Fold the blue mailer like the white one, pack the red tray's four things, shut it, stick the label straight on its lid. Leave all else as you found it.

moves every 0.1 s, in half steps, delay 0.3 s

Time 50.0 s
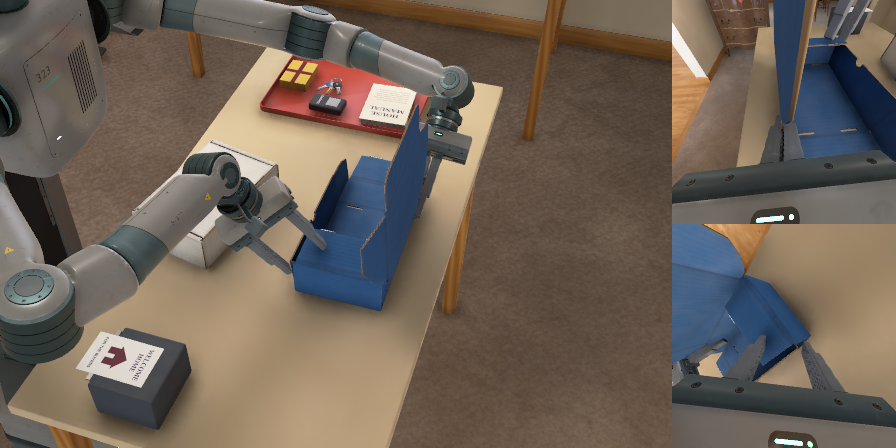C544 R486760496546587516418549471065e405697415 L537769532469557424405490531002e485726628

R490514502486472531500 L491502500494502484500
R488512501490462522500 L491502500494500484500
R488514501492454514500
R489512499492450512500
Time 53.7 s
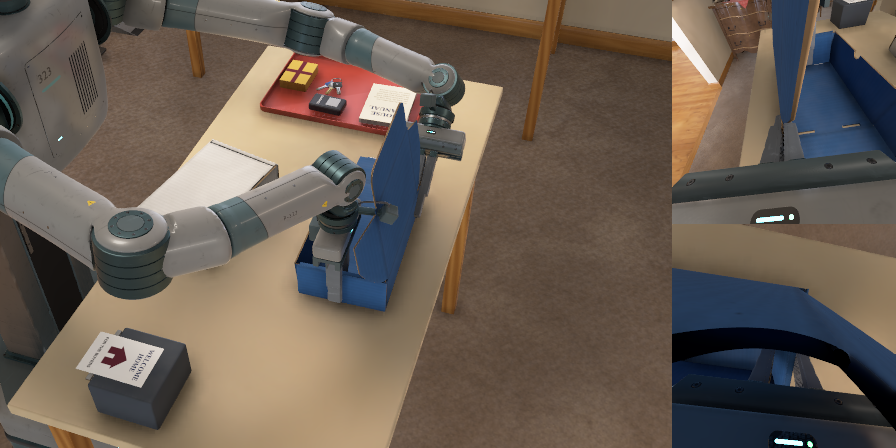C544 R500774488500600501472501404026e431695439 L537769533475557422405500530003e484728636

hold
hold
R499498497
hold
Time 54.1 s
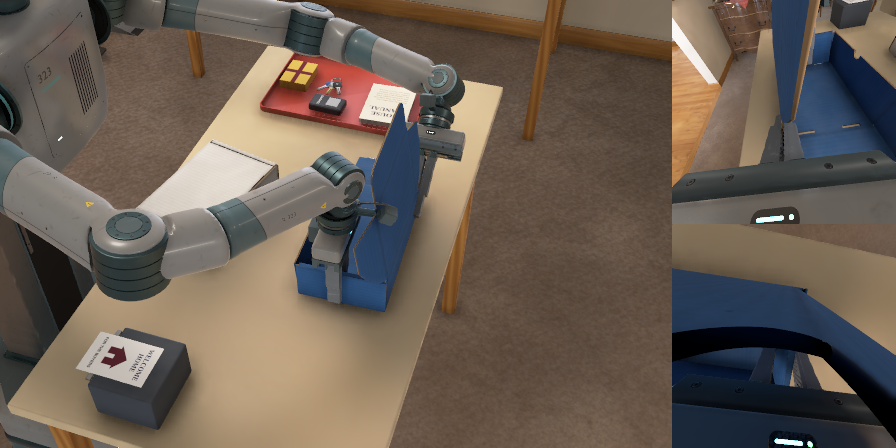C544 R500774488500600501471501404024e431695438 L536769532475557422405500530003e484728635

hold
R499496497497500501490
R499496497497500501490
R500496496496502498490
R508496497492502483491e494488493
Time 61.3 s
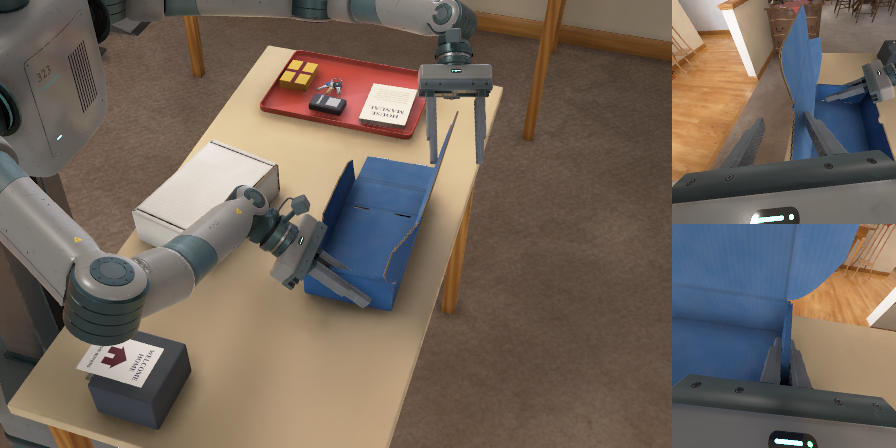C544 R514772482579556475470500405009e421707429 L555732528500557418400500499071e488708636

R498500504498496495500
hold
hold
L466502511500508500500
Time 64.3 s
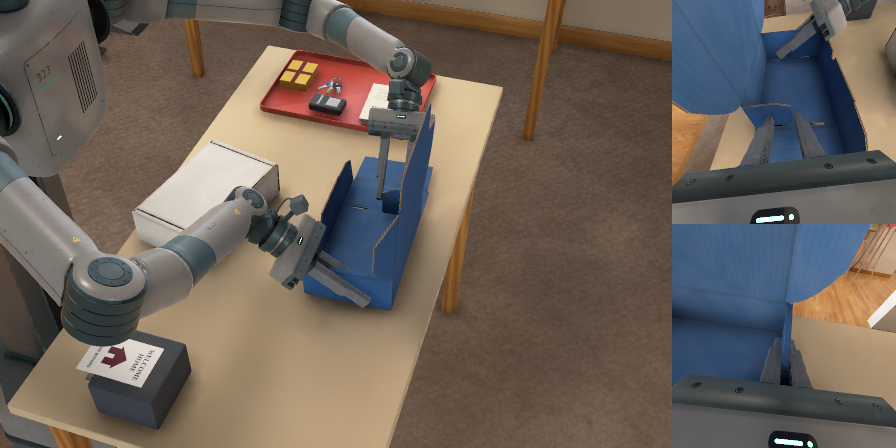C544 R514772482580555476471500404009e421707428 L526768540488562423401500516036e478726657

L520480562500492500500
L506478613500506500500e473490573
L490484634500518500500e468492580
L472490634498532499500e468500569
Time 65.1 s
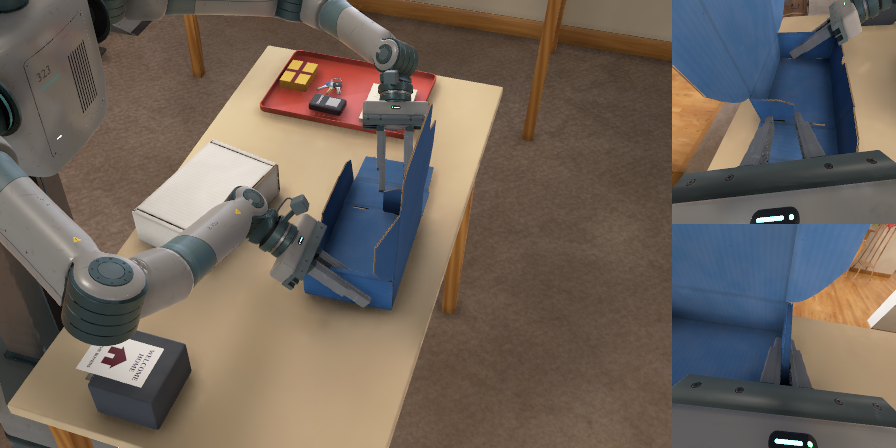C544 R514772483580555476471500404009e421707428 L527765548496562422400500506036e475724666

L384506572
L376506549
L383506526e450490567
L423506485
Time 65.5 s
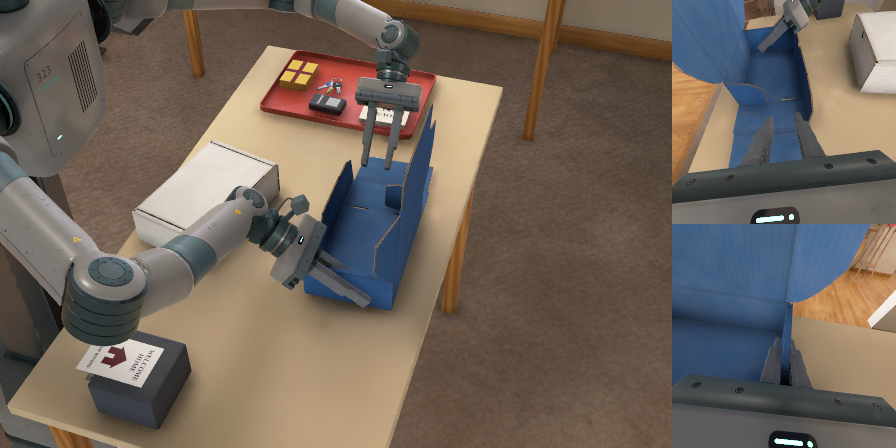C544 R514772483580556476471500404009e421707428 L517766566480562424403501526036e469724676

L469506448
L518504422
L546502413499502502505
L543500405
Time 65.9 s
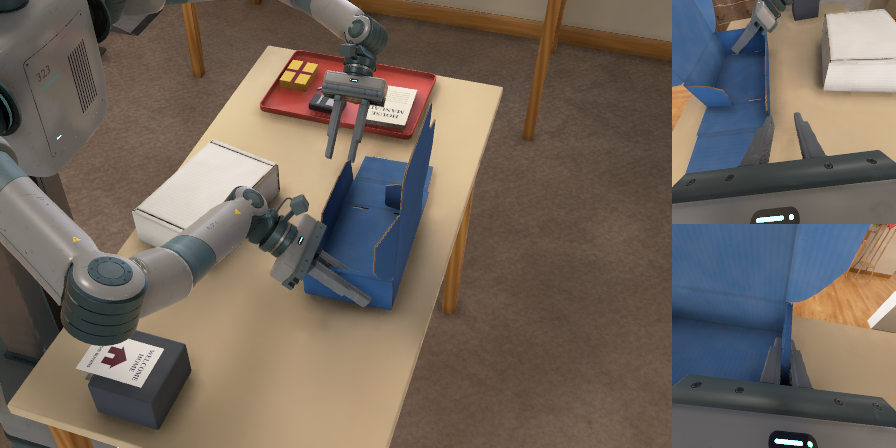C544 R514772483580555476471500404009e421707428 L500767572479562424404501528036e460723688

L526498395500500500512e555512409
L501500393e546510418
L487500399501500498486e540504428
L476504417e528508443
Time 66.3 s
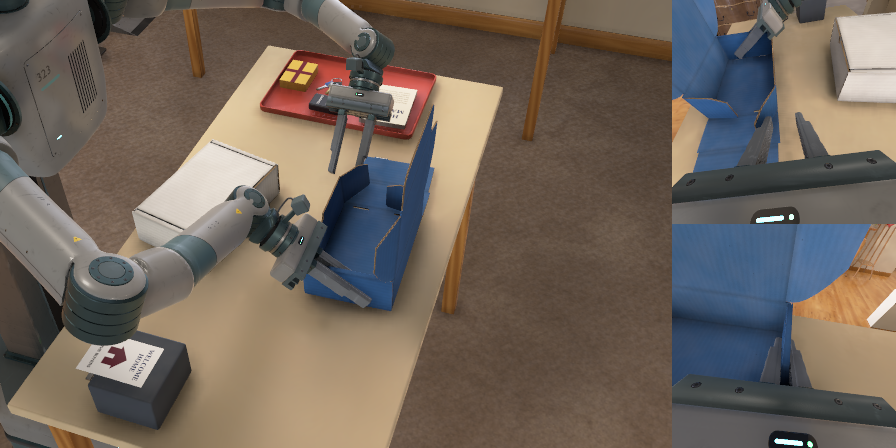C544 R514772482579556476471500404009e421707429 L505768560477561424404500529041e467726677

L472504437
L476504461
hold
hold
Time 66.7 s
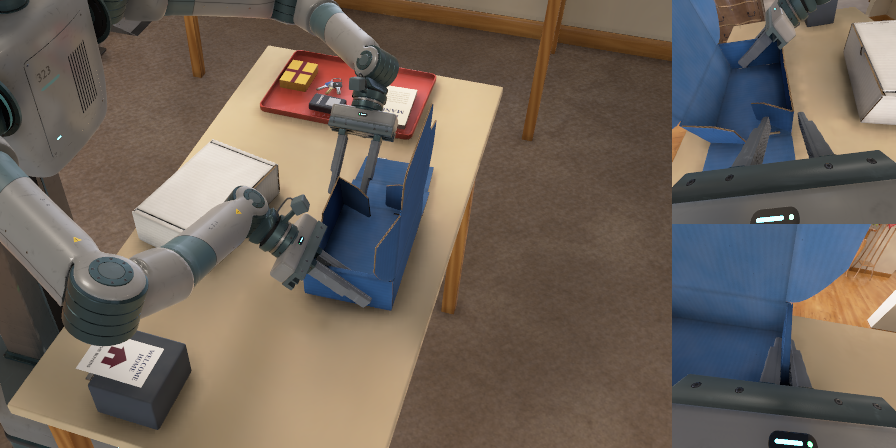C544 R514772483579556476471500404009e421707429 L504769544477562425404500529050e474727666

L496500498500500500478
hold
hold
hold
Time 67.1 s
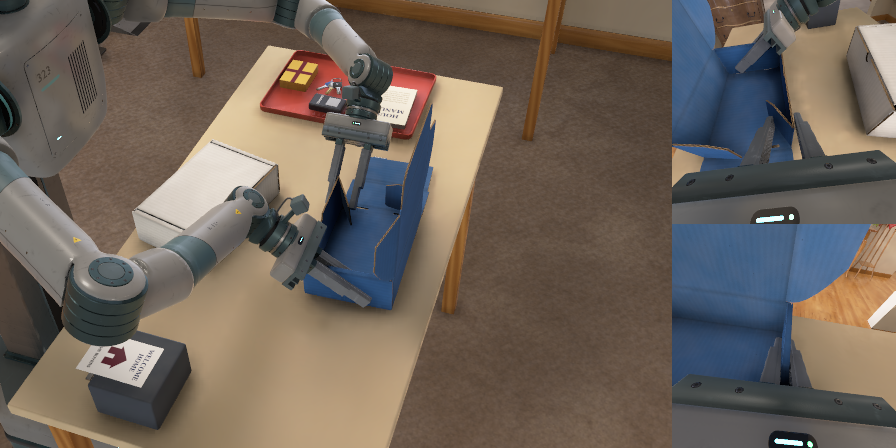C544 R514772483580556476471500404009e421707428 L502769539478562425404501529036e475728664

L502496501
L506484516
L511474529500500500536
L511472529
L508480521
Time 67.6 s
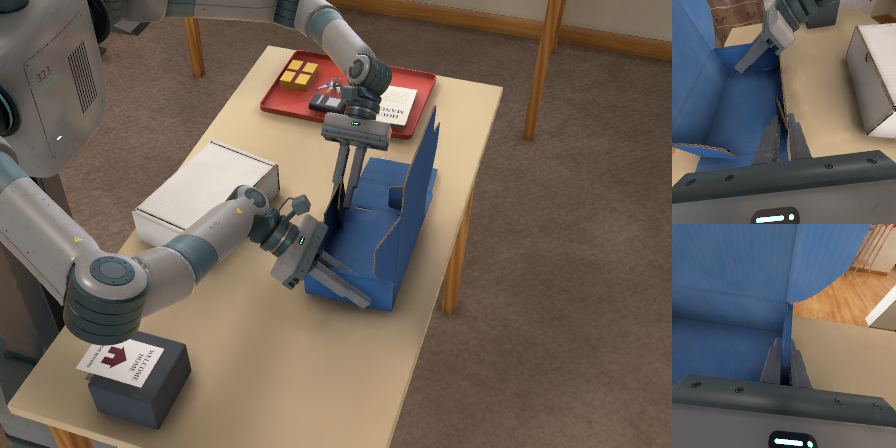C544 R514772482579556474469500405009e422707429 L501769539478562425404501529014e475728664

hold
hold
hold
hold
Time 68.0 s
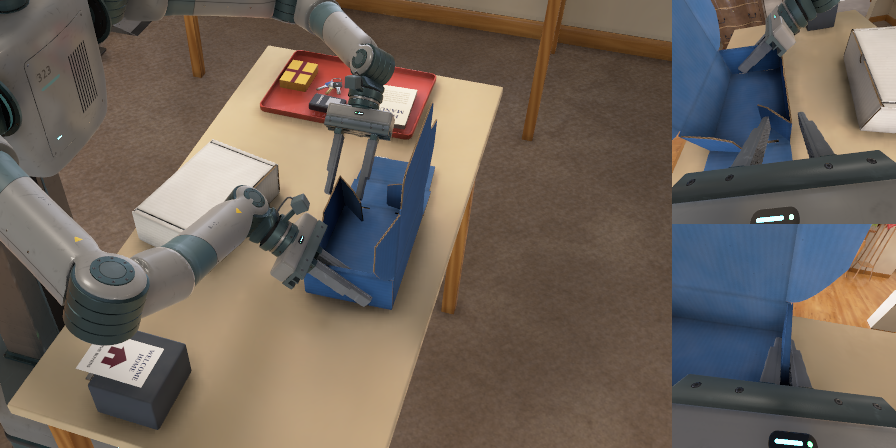C544 R514772483580555476471500404009e422707429 L503766543478562424404501529050e474726666

L510472531
L524448559501498503500
L541438578504492511500
L552448579508484521460
L562470566513472534460e502470510
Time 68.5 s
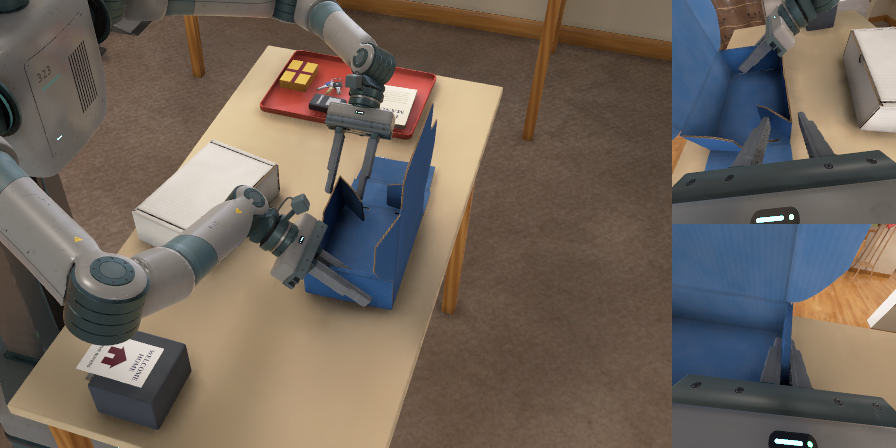C544 R514772483580555476471500404009e422707429 L503765544478562425404500529050e474726667

L568488558518462543460e510468498
L572500550520456549482
L570504549521454551500
L561508550520452553500
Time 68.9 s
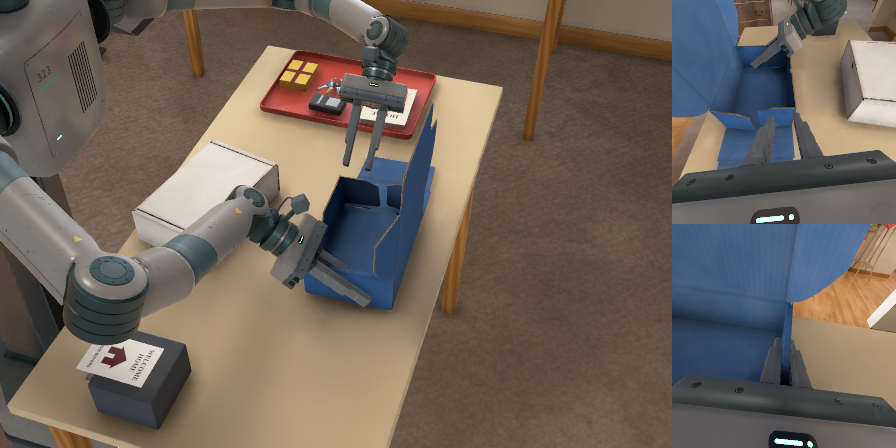C544 R514772483580555475471500404009e422707429 L511757556477562425403491521018e472721672

L551512552519452555500
L539514553519452555500
L530514555519452555500
L521514556519452555500
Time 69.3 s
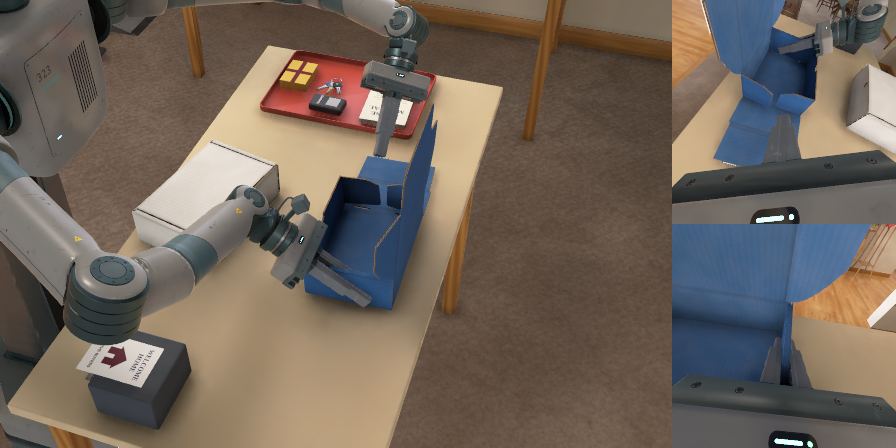C544 R514772483579556475471500404009e422707429 L522758564478564426407463496000e474717671

L517516558519452555500
L515516558517452554500e493488515
R496502498502500496500 L515516558517452554500
R494502495510500493500 L515516558517452554500
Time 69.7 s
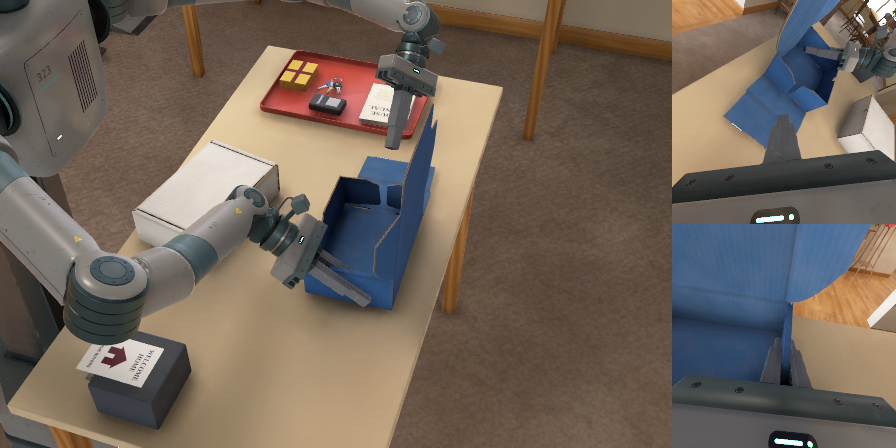C544 R514772483579556476471500404009e422707429 L528760573478564427428439468000e473716672

R491502491519500491500 L515518553516454551500
R491502491519500491500 L507534532513466539500
L499552506
L491556481
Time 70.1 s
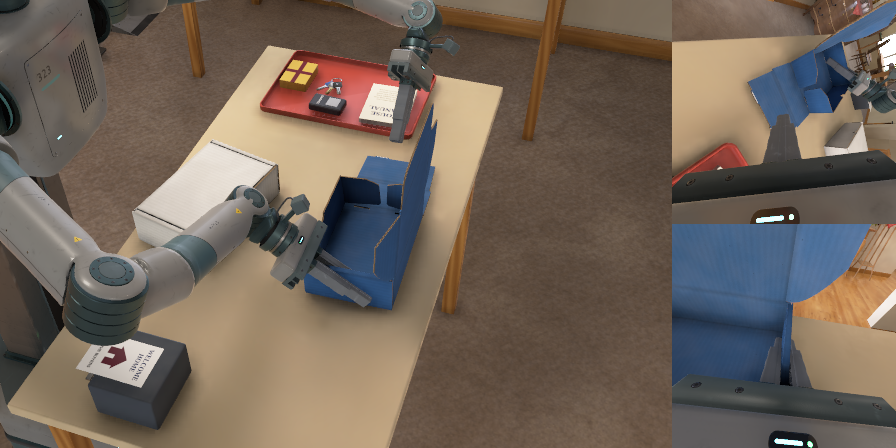C544 R514772483580555476471501404009e421707428 L531763582478564427460425447000e472714675

L488546464
L485528451e510512478
R496502498497498497500 L481506445
R498502499489498499500 L483470446
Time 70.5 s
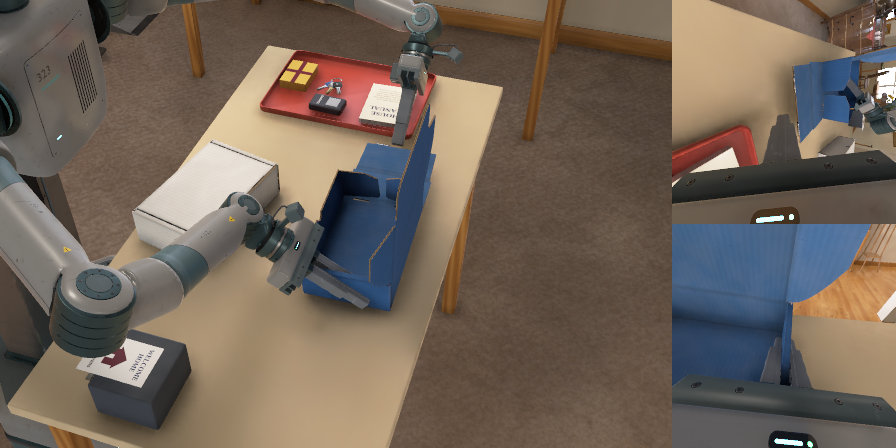C544 R513772482581555480470510405009e417709425 L532770586478564427481423438000e472716675

R497502501479498503500 L483436450
L483412450
R497502501487498500500 L480404447
L478406437e517460481
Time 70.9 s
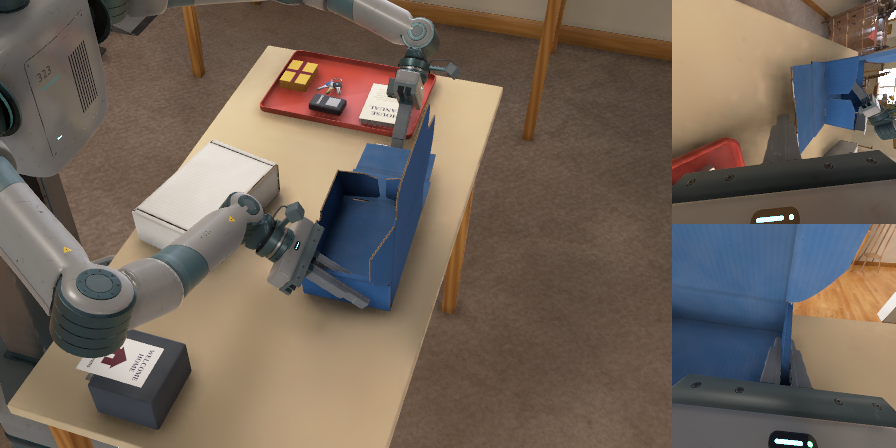C544 R513772482581555480471509405009e418709425 L530773578478564427482423438000e473717673

L476414427e521462472
L472426417e522468466
L469438409e526472457
L468452402
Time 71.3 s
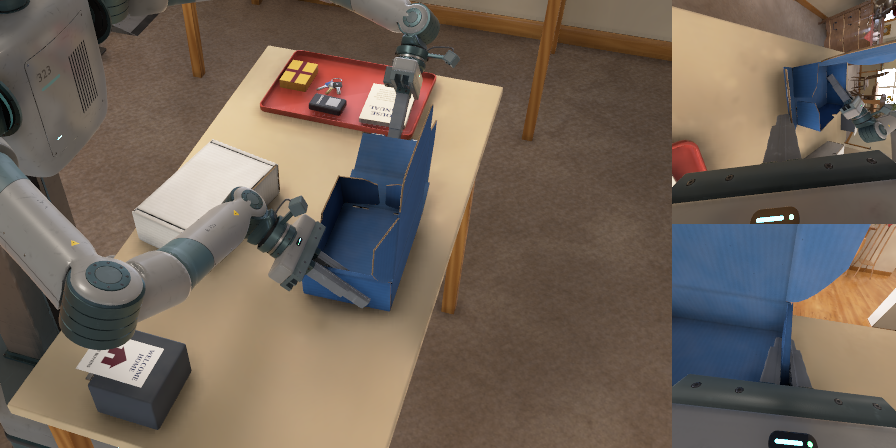C544 R513772482580556476470501404009e420708428 L527759570478565427482424438000e475712672

L468464402
L476478427
L484488458
hold
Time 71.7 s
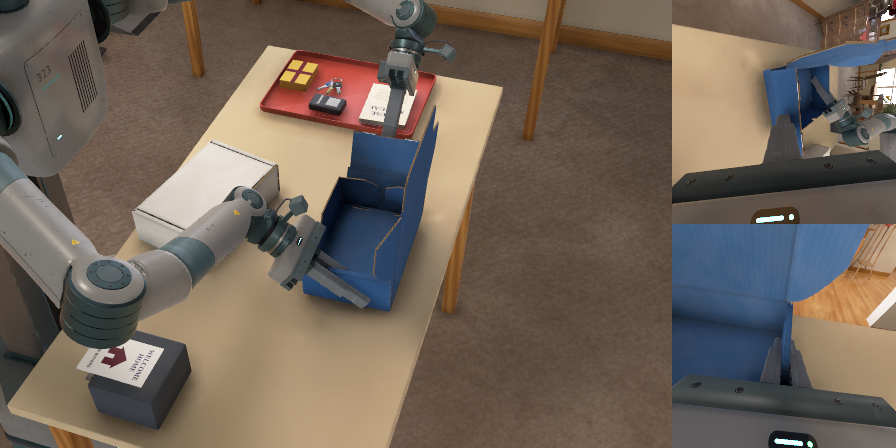C544 R513772482579556475470500405009e420708428 L523749556478565427481424438000e478706666

hold
hold
hold
hold
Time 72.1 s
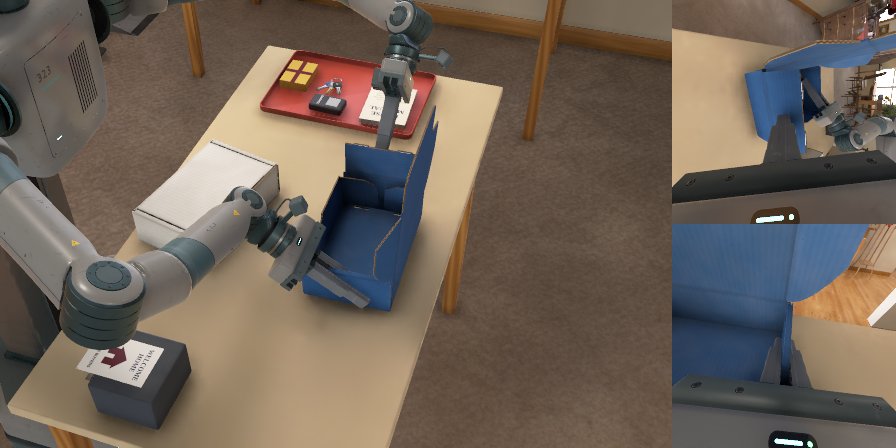C544 R513772482579556476471501404009e420708428 L520746547478565427482424438000e480705662

hold
hold
L499496497
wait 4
L490514482496500500500
L484530467493500501540
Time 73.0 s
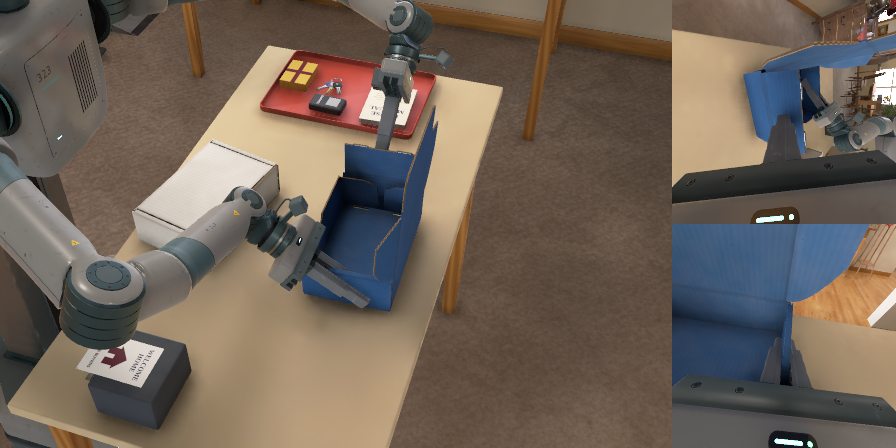C544 R513772482579556476471500404009e420708428 L520746547478564427482424438000e480705662

L481546454489500504540
L482552452489500504540
R498502499 L485542460503500499540
R500502500497500497500 L488534473519500493537
L491524481534500489500e523450455
